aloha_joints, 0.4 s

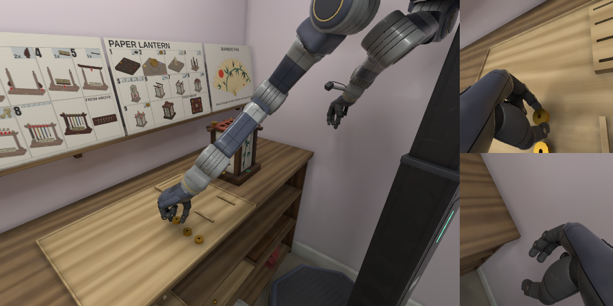R joints -97 76 139 132 -24 -33 -30, 303 -198 218, 0 0 -100, 83 -56 0, 34, tips 15 23 125, 24 71 126, 6 71 125, -10 40 67, -21 39 60. L joints 2 42 120 80 2 -50 -83, 273 533 38, 0 0 -100, -64 -77 0, 10, tips 15 -28 124, 15 -63 125, 7 -44 70, -10 -40 62, -21 -40 55. Torso joints 726. Base. Camera -256 693 498, 76 -49 -41, -53 -85 3
[0.028, 0.725, 2.099, 1.402, 0.042, -0.871, -1.448, 0.10, 0.015, -0.028, 0.124, 0.015, -0.063, 0.125, 0.007, -0.044, 0.070, -0.010, -0.040, 0.062, -0.021, -0.040, 0.055, -1.688, 1.320, 2.430, 2.295, -0.418, -0.575, -0.529, 0.35, 0.015, 0.023, 0.125, 0.024, 0.071, 0.126, 0.006, 0.071, 0.125, -0.010, 0.040, 0.067, -0.021, 0.039, 0.060, 0.726, 0.000, 0.000, 0.000]

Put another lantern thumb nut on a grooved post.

[-0.217, 0.835, 2.184, 1.709, -0.004, -1.069, -1.472, 0.00, 0.016, -0.040, 0.121, 0.017, -0.052, 0.122, 0.007, -0.044, 0.066, -0.010, -0.041, 0.057, -0.021, -0.040, 0.053, -1.689, 1.320, 2.430, 2.296, -0.418, -0.575, -0.529, 0.35, 0.015, 0.023, 0.125, 0.024, 0.071, 0.126, 0.006, 0.071, 0.125, -0.010, 0.041, 0.066, -0.021, 0.039, 0.060, 0.726, 0.000, 0.000, -0.001]
